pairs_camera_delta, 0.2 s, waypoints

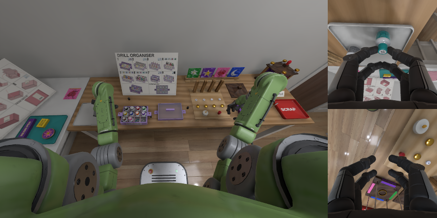R 418 31 646, 0 53 85, -50 -74 46, 26, tips 18 -21 146, 18 21 147, -18 21 147, -18 -21 147. L -420 25 718, -50 46 74, 2 86 -52, 14, tips 18 15 145, 18 -15 146, -18 -5 141, -18 5 141. Base. Camera 685, 0 -53 -85

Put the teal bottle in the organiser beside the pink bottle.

R: position x=+0 y=+0 z=+0 grip=+1 thumb thumb_x=+0 thumb_y=+0 thumb_z=+1 index index_x=+0 index_y=+1 index_z=+0 middle middle_x=+0 middle_y=+1 middle_z=+0 ring ring_x=+0 ring_y=-1 ring_z=+0 | L: position x=+0 y=-4 z=-6 grip=-14 thumb thumb_x=+0 thumb_y=-23 thumb_z=-13 index index_x=+0 index_y=+34 index_z=-19 middle middle_x=+0 middle_y=+22 middle_z=-12 ring ring_x=+0 ring_y=-22 ring_z=-12 | base forward=+0 left=+0 turn_left=+0.0
